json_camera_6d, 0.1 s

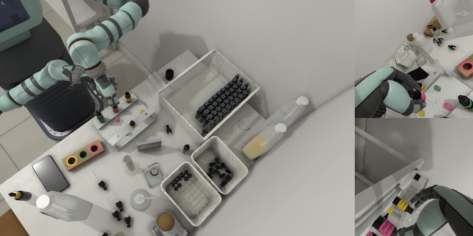R -285 -107 943, 63 77 8, 72 -61 33, 54, tips 12 6 104, 20 73 105, 5 73 105. L -240 -64 818, -9 39 92, -69 -69 23, 14, tips 13 -25 104, 20 -52 105, 5 -52 106. Base. Camera 928, 9 -38 -92
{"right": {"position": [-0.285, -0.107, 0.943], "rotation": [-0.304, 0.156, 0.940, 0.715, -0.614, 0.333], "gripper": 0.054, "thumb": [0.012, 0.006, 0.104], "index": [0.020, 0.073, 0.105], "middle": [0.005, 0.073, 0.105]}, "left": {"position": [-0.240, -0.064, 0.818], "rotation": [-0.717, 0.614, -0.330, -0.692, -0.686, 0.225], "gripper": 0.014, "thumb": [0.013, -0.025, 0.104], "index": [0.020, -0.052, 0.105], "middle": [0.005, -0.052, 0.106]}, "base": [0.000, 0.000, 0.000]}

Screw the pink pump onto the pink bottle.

{"right": {"position": [-0.286, -0.107, 0.943], "rotation": [-0.304, 0.156, 0.940, 0.716, -0.614, 0.333], "gripper": 0.054, "thumb": [0.013, 0.006, 0.104], "index": [0.020, 0.072, 0.105], "middle": [0.005, 0.072, 0.105]}, "left": {"position": [-0.246, -0.086, 0.832], "rotation": [-0.654, 0.672, -0.349, -0.751, -0.634, 0.187], "gripper": 0.000, "thumb": [0.013, -0.036, 0.101], "index": [0.019, -0.049, 0.104], "middle": [0.005, -0.045, 0.102]}, "base": [0.000, 0.000, 0.000]}
